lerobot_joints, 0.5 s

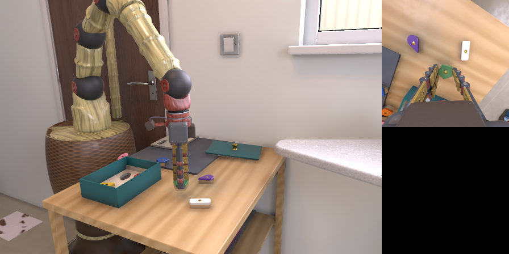R joints 13 22 29 83 0 45 -49, 628 -142 59, 0 0 -100, 59 -81 0, 38. Torso joints 113. Camera 1128 -768 436, -57 78 -27, 81 58 -3
{"j1.pos": 13.4, "j2.pos": 22.0, "j3.pos": 29.0, "j4.pos": 83.4, "j5.pos": -0.2, "j6.pos": 45.1, "j7.pos": -49.5, "grip.pos": 29, "t1.pos": 113.3}

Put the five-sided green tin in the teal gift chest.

{"j1.pos": 17.8, "j2.pos": 13.3, "j3.pos": 28.7, "j4.pos": 89.9, "j5.pos": 0.4, "j6.pos": 48.0, "j7.pos": -35.7, "grip.pos": 25, "t1.pos": 113.3}
